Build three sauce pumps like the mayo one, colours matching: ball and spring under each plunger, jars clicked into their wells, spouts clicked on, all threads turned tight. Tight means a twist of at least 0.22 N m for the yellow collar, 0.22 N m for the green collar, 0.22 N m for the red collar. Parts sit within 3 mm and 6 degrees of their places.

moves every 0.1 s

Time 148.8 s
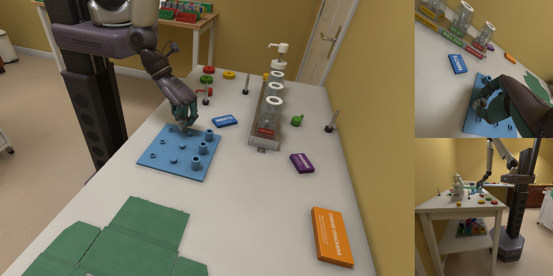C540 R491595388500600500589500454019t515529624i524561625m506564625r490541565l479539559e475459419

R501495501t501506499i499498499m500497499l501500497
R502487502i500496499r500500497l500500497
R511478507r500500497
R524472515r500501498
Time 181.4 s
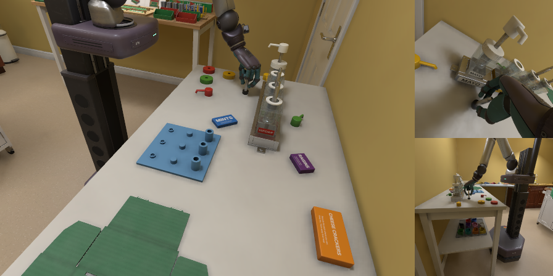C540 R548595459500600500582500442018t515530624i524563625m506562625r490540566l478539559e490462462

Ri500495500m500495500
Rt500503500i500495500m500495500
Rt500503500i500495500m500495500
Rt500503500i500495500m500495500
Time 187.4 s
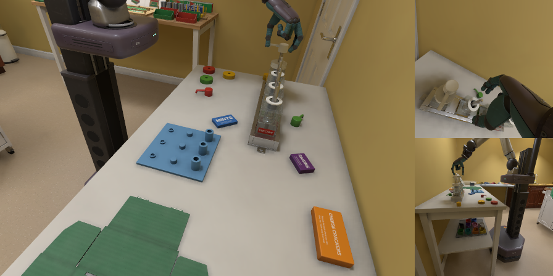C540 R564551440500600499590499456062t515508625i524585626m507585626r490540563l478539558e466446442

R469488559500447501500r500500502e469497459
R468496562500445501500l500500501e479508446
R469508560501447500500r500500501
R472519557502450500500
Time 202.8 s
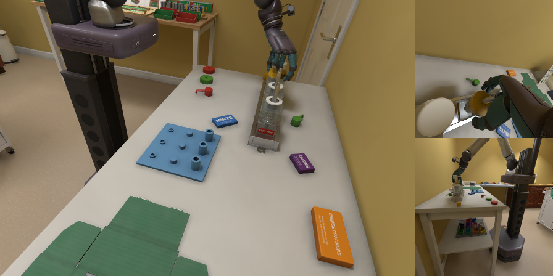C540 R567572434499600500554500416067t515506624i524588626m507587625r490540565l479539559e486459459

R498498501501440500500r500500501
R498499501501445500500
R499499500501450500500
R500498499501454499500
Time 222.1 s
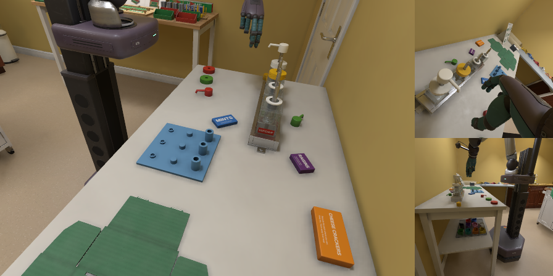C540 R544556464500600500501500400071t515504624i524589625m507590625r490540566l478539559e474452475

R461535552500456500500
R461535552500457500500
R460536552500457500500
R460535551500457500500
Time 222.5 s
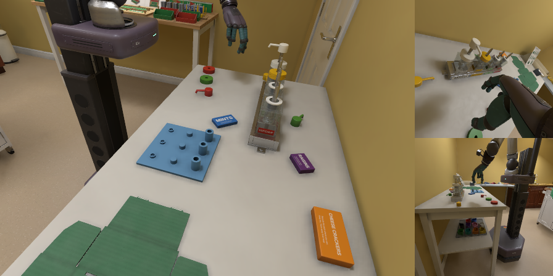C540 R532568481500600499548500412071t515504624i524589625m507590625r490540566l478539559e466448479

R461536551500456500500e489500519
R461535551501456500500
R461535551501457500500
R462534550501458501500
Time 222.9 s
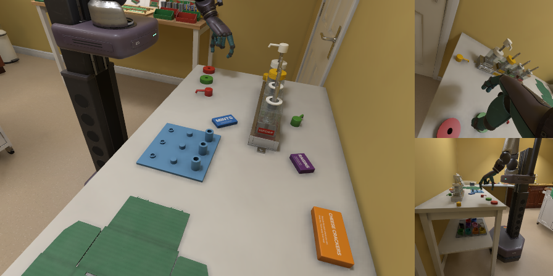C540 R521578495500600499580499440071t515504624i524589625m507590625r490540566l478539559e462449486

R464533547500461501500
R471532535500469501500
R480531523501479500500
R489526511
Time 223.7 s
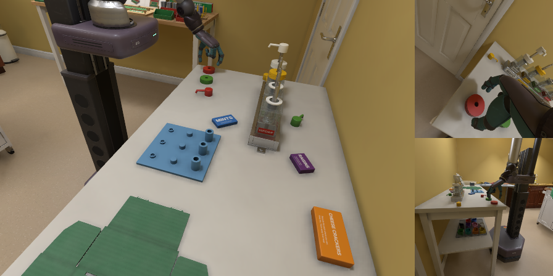C540 R509594509500600500597500478071t515504624i524589625m507590625r490540566l478539559e463457500

hold
hold
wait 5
R499506499
R499512498
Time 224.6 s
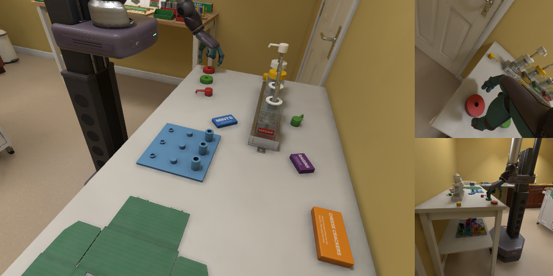C540 R509595508500600500597500477071t515504624i524589625m507590625r490540566l478539559e464457500

R499520499
R499523499
R499520499
R499514499
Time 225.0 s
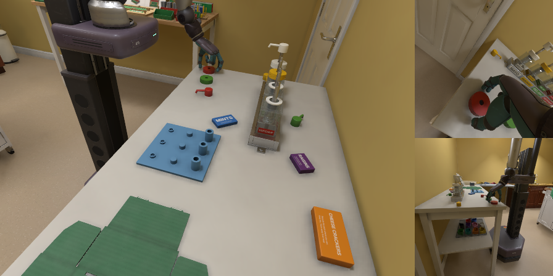C540 R509602508500600500597500477071t515504624i524589625m507590625r490540566l478539559e468463503

R499508499
hold
hold
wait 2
Rt500505500i500495500m499495500
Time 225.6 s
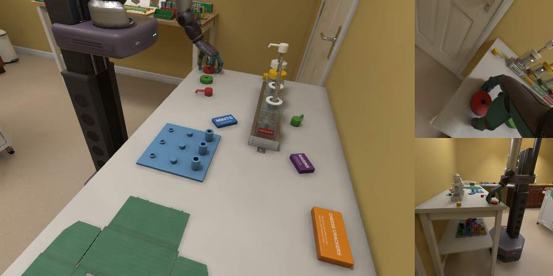C540 R509603508500600500597500477071t515504624i524589625m507590625r490540566l478539559e470465504

hold
Ri500495500m500495500
Rt500504500i500495500m500495500
Rt500504500i500495500m500495500
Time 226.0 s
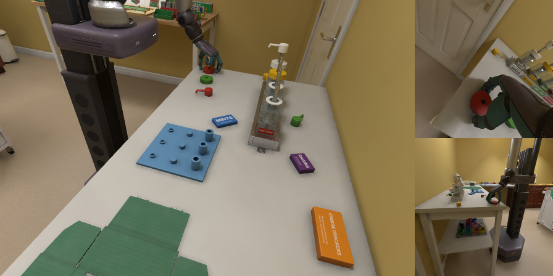C540 R509603508500600500597500477060t515509624i524583625m506584625r490540566l478539559e470465504

Rt500504500i500495500m500495500
Rt500504500i500495500m500495500
Rt500499500i500499500m500495500
Rm500499500
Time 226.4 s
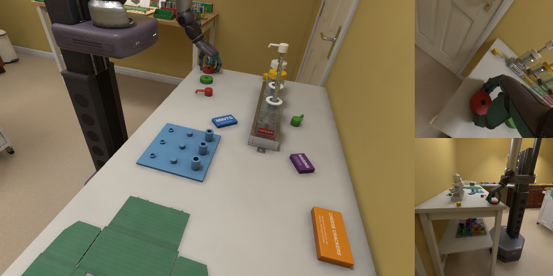C540 R509603508500600500597500477053t515511625i524579626m506579625r490540566l478539559e470465504

Rt500505500i499498500m500499500
Rt500511499i499495499m500498499r500500497l501500498
Rt500514499i499494499m500496499
Rt500512499m500495499r500500497l501501497
Rt501512499i500493500m500494499r500500497
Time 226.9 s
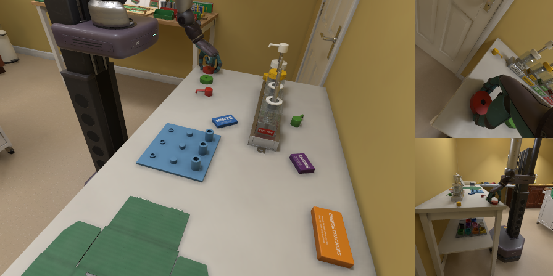C540 R509603508500600500597500477051t515513624i524579625m506579625r490540563l479539557e470465504

Rl501500498
Rm500494499r500500497l500500498
Ri499493499l500500498
Rr500501497l500500498
R499498499t501511499i499494499m500495499r500501497l500501498
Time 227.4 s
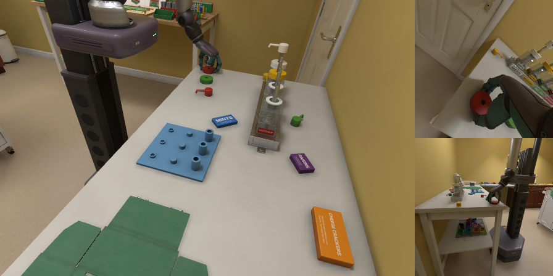C540 R509603508500600500597500477051t515512624i524578626m506578625r490540559l479540554e470465504

R500491498t501509499i500495499m500496499l500501498
R501481495t501507499i500496499m500497499r500501499
R505469485500502499500t501506500i500497500
R509460473500504499500m500498500r500501501l500500501
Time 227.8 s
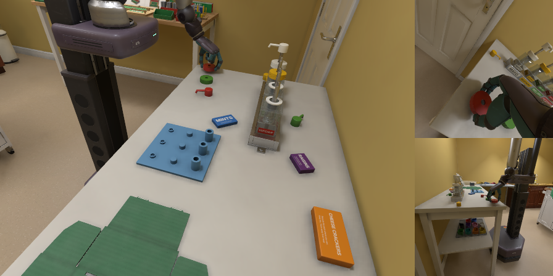C540 R510598507500600500597500477051t515512624i524578625m506578625r490542557l478541552e468460501

R514455462500506500500t500505500r500500502
R516453456500507500500r500500502l501500502e474466462
R518452452500507500500i499497500r500500502l501499502e472468461
R518452451500507500500t500504500r500500502
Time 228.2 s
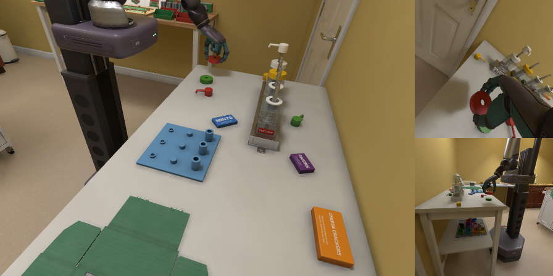C540 R516584494500600500596500470052t515512625i524579626m506578626r490542559l479541554e460449489

R519451451500508500500m500498500
R519452450500508500500l500500501
R519452450500507500500i500498500r500499501
R519452450500507500500m500499499l500500501
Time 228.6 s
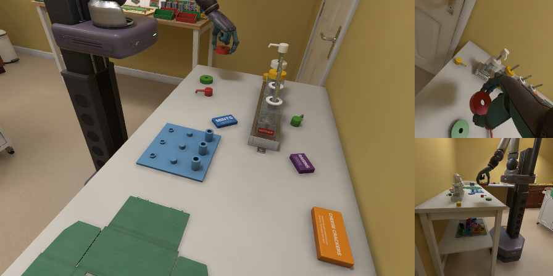C540 R523568479500600500593500462052t515511625i524579626m506578626r490541561l479540555e452441475

R519453449
R518455449500501500500
R516464451499495500500
R514472454499488500500
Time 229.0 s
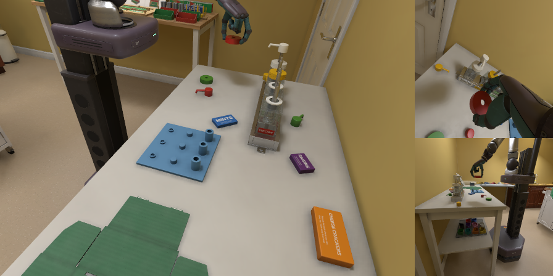C540 R530554463500600501591500460052t515511625i524579626m506579625r490541562l478540556e444437463

R512480457499484500500
R510486463500482500500
R508492470500482499500
R506496475500483499500
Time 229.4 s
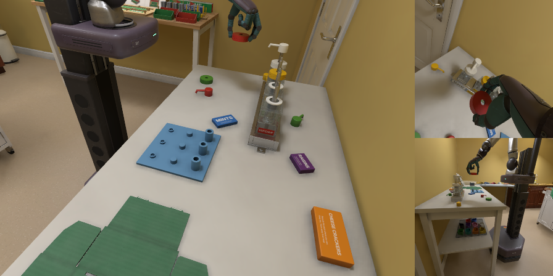C540 R534549451499600501597501477052t515511625i524579626m506579625r490541562l478540556e442437455

R505497477499483499500
R504498477499483499500e501503468
R504498478499483499500e501504465
R504498477500482500500e501506460
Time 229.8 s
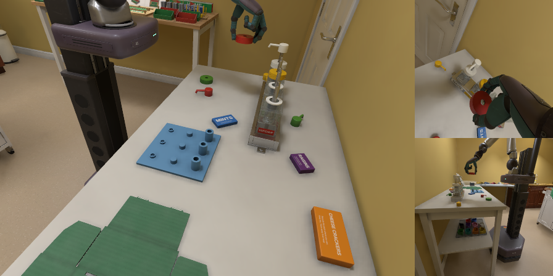C540 R536549445500600500600500493052t515511625i524579626m506579625r490541562l478540556e443437446

R506498473500478500500e500510450
R507498468501474500500e499515441
R508498465501471499500e498520435
R509497460501467499500e499528428
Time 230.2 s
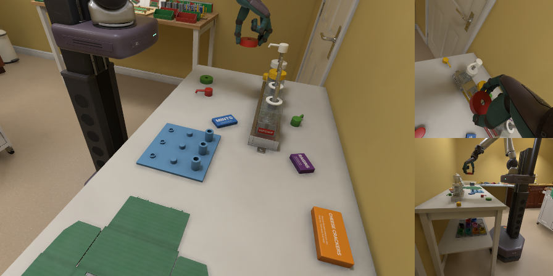C540 R539549437499600500598501517052t515511625i524579626m506579625r490541562l478540556e445441429

R512497451500458499500e502540419
R514497440500450499500e510553415
R516498432500445499500
R515499429500443499500
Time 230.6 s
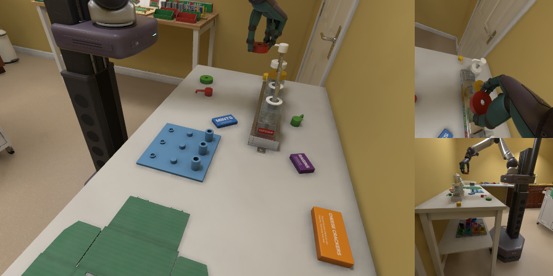C540 R545548419500600500575500566052t515511625i524579626m506579625r490541562l478540556e448456403

R514500432500444499500
R513500435500446500500
R512500441500451500500
R511501447500455501500
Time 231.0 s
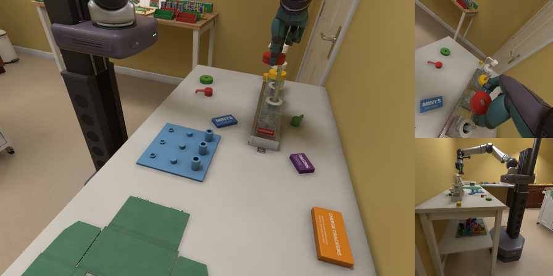C540 R551547397501600500523500597052t515511625i524579626m506579625r490541562l478540556e464478390

R508506461500465501500
R505513475499476501500
R502516488499487501500
R500514495
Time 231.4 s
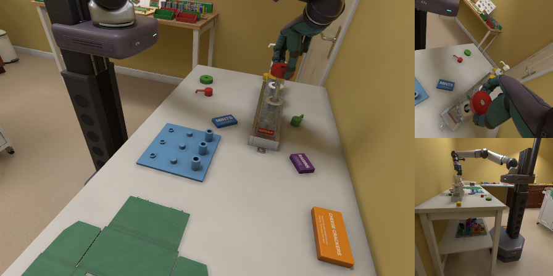C540 R554551386500600501492499600052t515511625i524579626m506579625r490541562l478540556e478492391

R500509499
R500505500499499500500
hold
R499500501
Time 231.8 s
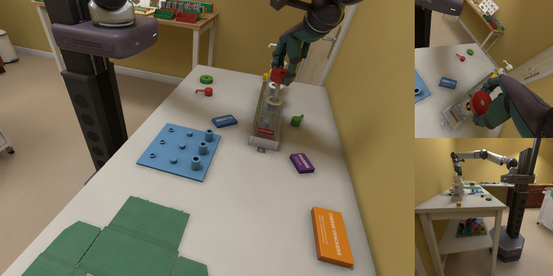C540 R554554386500600500489500599052t515511625i524579626m506579625r490541562l478540556e479494391

hold
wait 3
R499499502
R498499503
hold
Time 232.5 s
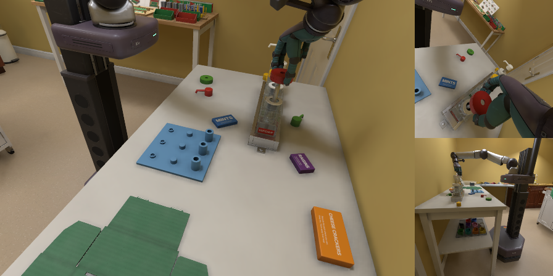C540 R554554386500600500489500599052t515511625i524579626m506579625r490541562l478540556e479494391

hold
R499499501
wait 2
R499505501t500507499i500496499m500497500r500500501l501500501
R499511502t501516498i499492499m500493499l501500500
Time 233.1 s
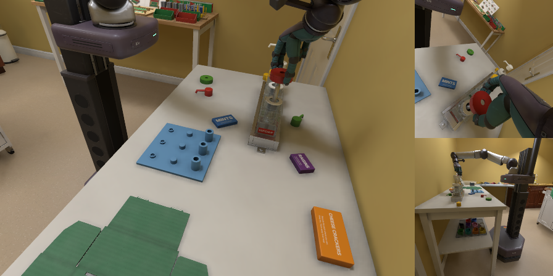C540 R554554386500600500489500599052t515512625i524579626m506579625r490541562l479540556e479494391

R499517502t502526496i499487498m500488498r500501498l500500499
R499519502t502530493i499484497m499486496r500500497l500500498
R499519501l500500498
R499516501t502530493i498483497m499485496r500500497l501501498
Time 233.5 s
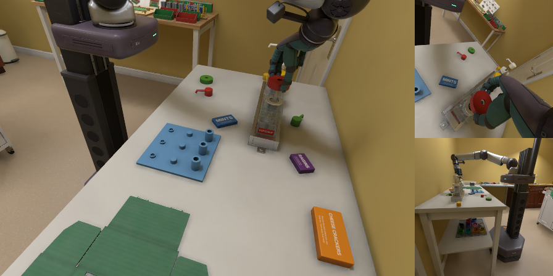C540 R554560387500600500489500599049t515514624i525578625m506578625r490541560l479540554e479496391

R499511501500500500500l501501498
Rl500501498
Rr499501498
hold
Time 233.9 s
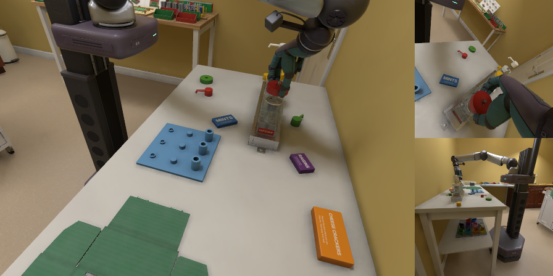C540 R554563387500600500489500599049t515514624i524578625m505577625r490541558l479541552e479497390

Rl500501499
hold
R499504500r500501499
R499513500
R499519500
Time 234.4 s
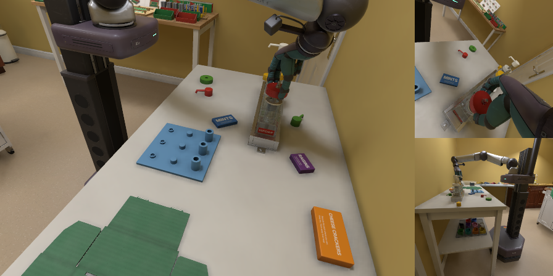C540 R554565386500600500489500599049t515514624i524578625m505577625r490543556l478542551e479498390

R499521501
R499518501
R499515501
R499510500
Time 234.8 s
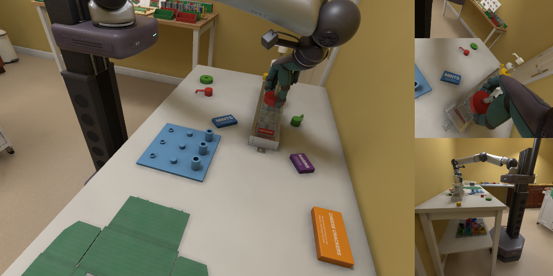C540 R554571387500600500489500599049t515514624i524578625m505577625r490543556l478542551e480500389

R499506500
R499503501500500500500
hold
hold
R499503500500510500500
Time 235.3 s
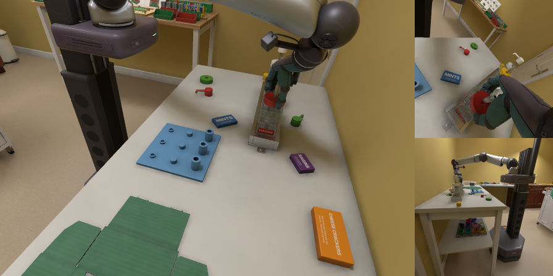C540 R554571386500600500489500599049t515513624i524578625m505577625r490543556l478542551e480501389

R499503500500522500500
R498503500500538500500
R498503500500551500500
R498503500500560500500
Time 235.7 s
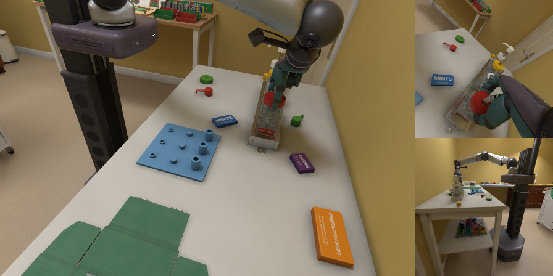C540 R554571386500600500522500597049t515513624i524578625m505577625r490543556l478542551e471495385

R498503500500564500500e450457496
R497503500500566500500
R497503501500566499500
R497504501500566499500
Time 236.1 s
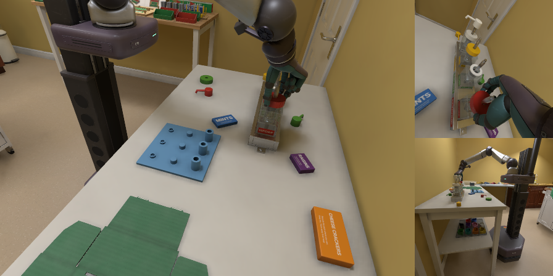C540 R554571386499600500575501566049t515513624i524578625m505577625r490543556l478542551e458480386

R497504501500565500500
R497504501500562500500
R496504501500558500500
R496504501500553500500
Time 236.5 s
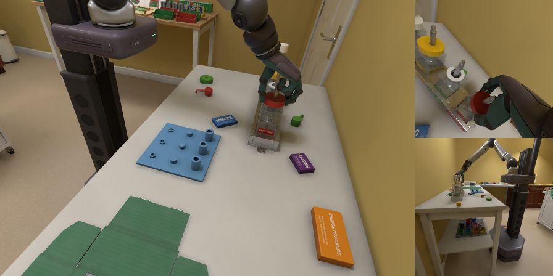C540 R554572387500600500600500494049t513513624i524577625m505577625r490543556l478542551e462462403

R496504501500548500500e553475584
R496504501500544500500e554487587
R496504502499542500500e554498589
R497504502499542500500e553510592
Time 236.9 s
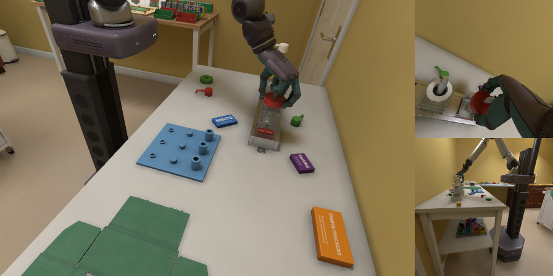C540 R554572386500600501584500446049t514514624i524578625m505578625r490543556l478542551e477456430

R497504502499543501500e551521591
R497504502500546501500
R497504502500552501500
R498503502499559501500
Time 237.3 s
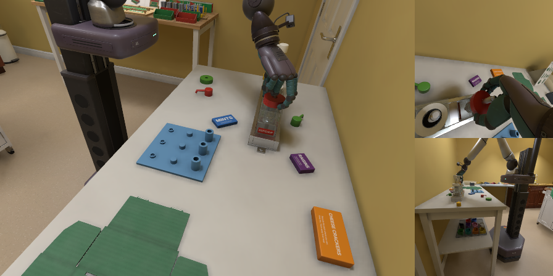C540 R554572386501600501548501413049t515514624i524578625m505577625r490543556l478542551e491463458

R499503503499563501500
R499503503499565501500
R499503503499566500500
R499503503500566500500
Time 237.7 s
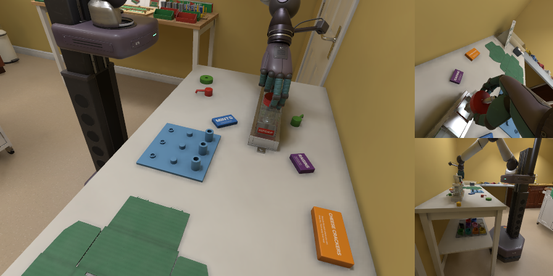C540 R554572386500600500489500401049t515514624i524578625m505577625r490543556l478542551e502483474

R499503503500566500500
R499503502500562501500
R499503502501553501500
R499503502501541501500
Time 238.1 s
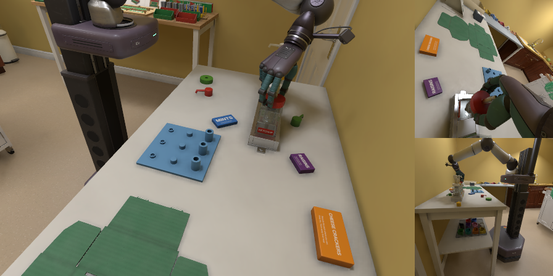C540 R554572386500600499423499437049t514514624i524578625m505578625r490543556l478542551e510497464

R499503501501525500500
R499503501501513500500
hold
hold
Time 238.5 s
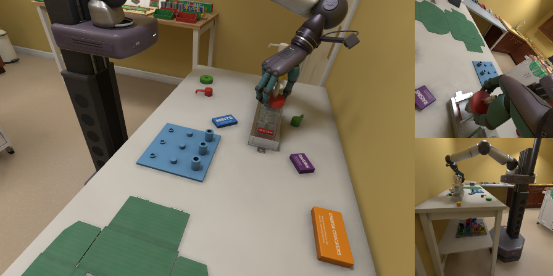C540 R553572386500600499411499455049t515514624i524578625m505577625r490543556l478542551e511501458

hold
Rt503527495i498484497m501487497
R499503502501498500500t501512499i499493499m501494499
R499503501501490500500t500499500i500501500m499500500
R500503501500480500500t500498500i500503500m499503500
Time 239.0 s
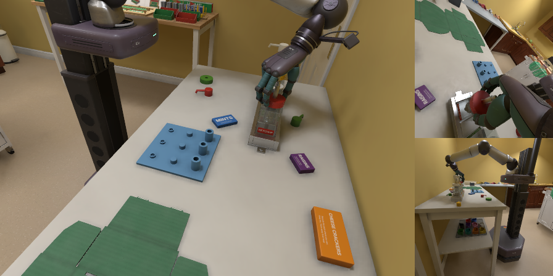C540 R553572386500600499411499454050t515513624i524578625m506578625r490543556l478542551e511500458

R500502501500465500500t499496500i500504500m499505500
R499500501500453500500t499491500i500509500m501510500r500498502l500499501
R498497501500444500500t500493500m501509500r500498506l501498505
R498497501500440500500t500497500i500504500m501504500r500500505l500499503
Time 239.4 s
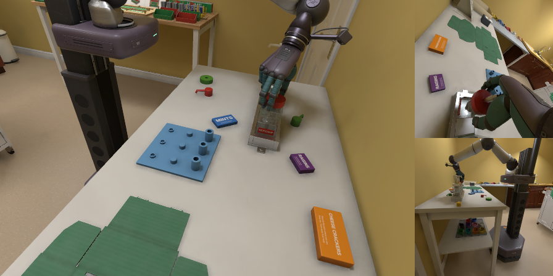C540 R554573387500600500435500424064t514506624i524586626m505586625r490541557l478541552e508493470

R498497500499439500500r500500503l501499505
R499498500499439500500t500501500r500500502l500499504
R498498500499439500500t500501500r500500502
R498499500500439500500r500500502l500499502
